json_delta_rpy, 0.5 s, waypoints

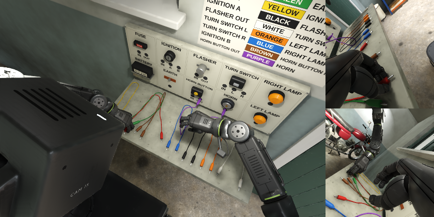R 439 -49 171, 7 50 -87, -10 87 49, 21, tips 13 22 104, 20 56 105, 6 56 105, -8 33 56, -18 32 50. L 380 210 13, 0 0 -100, -21 98 0, 10, tips 12 -27 105, 21 -50 106, 5 -50 106, -8 -35 48, -19 -35 44. Base. Camera 80 -153 868, 47 27 -84, 49 -87 -1

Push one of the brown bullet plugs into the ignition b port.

{"right": {"position": {"x": 0.2, "y": 0.4, "z": -0.1}, "thumb": {"thumb_x": 0.4, "thumb_y": -0.6, "thumb_z": 0.2}, "index": {"index_x": 0.0, "index_y": -0.1, "index_z": 0.0}, "middle": {"middle_x": 0.2, "middle_y": 0.5, "middle_z": 0.0}, "ring": {"ring_x": 0.0, "ring_y": -0.1, "ring_z": -0.1}, "little": {"little_x": 0.1, "little_y": 0.5, "little_z": -0.5}}, "left": {"position": {"x": 0.1, "y": 0.3, "z": 28.1}, "grip": 0.27, "thumb": {"thumb_x": 0.0, "thumb_y": 5.1, "thumb_z": 0.1}, "index": {"index_x": -1.0, "index_y": -6.6, "index_z": -0.1}, "middle": {"middle_x": 0.0, "middle_y": -7.0, "middle_z": 0.0}, "ring": {"ring_x": 0.0, "ring_y": 1.0, "ring_z": 5.2}, "little": {"little_x": -0.1, "little_y": 1.0, "little_z": 3.7}}}
